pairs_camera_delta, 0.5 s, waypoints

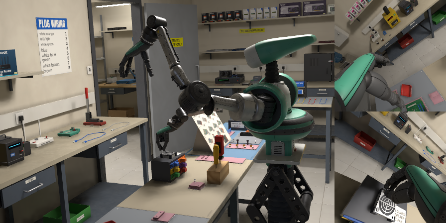R -26 200 2254, -3 98 18, -88 -11 47, 0, tips 15 39 125, 24 54 126, 6 53 126, -10 40 63, -22 39 57. L -118 -151 1665, 6 98 18, 92 2 -40, 96, tips 15 12 123, 21 -106 124, 4 -106 125, -13 -107 122, -28 -104 102. Base. Camera 763, -6 -98 -18

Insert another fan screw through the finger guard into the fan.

R: position x=+0 y=+2 z=+0 thumb thumb_x=+0 thumb_y=+4 thumb_z=-1 index index_x=-1 index_y=-3 index_z=-1 middle middle_x=+0 middle_y=-2 middle_z=-1 ring ring_x=+0 ring_y=+0 ring_z=+0 little little_x=+0 little_y=+0 little_z=+0 | L: position x=+0 y=+0 z=+0 | base forward=+0 left=+0 turn_left=+0.0
